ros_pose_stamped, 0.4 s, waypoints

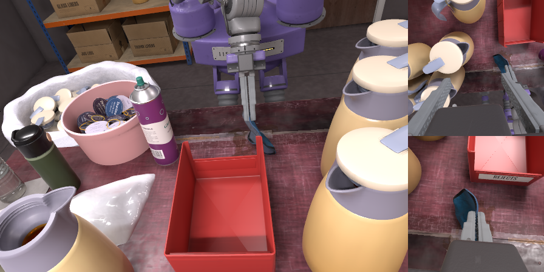R 421 -2 95, 50 0 -87, 0 -100 0, 2. L 508 131 384, 0 0 -100, 0 -100 0, 80. Camera 942 8 518, -73 -17 -66, -8 98 -16
right_pose: {position: {x: 0.4206, y: -0.0017, z: 0.0952}, orientation: {x: -0.966, y: 0.000, z: -0.258, w: 0.001}}
right_gripper: {position: 0.0021}
left_pose: {position: {x: 0.5084, y: 0.1312, z: 0.3841}, orientation: {x: -1.000, y: 0.000, z: 0.000, w: 0.000}}
left_gripper: {position: 0.0800}

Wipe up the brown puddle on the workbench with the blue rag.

right_pose: {position: {x: 0.3777, y: 0.0643, z: 0.1248}, orientation: {x: -0.966, y: 0.001, z: -0.259, w: 0.002}}
right_gripper: {position: 0.0001}
left_pose: {position: {x: 0.5084, y: 0.1314, z: 0.3842}, orientation: {x: -1.000, y: 0.000, z: 0.000, w: 0.000}}
